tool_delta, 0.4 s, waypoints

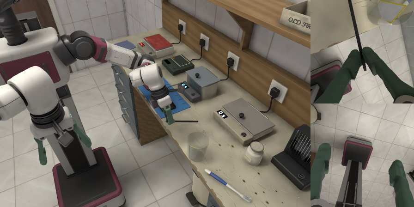R -261 482 372, 0 100 0, -90 0 -44, 100. L 23 672 650, 28 94 -20, 33 -29 -90, 3. Camera 808, -4 67 75, 100 5 0

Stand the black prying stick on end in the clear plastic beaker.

R500500500 L523546467507480441497
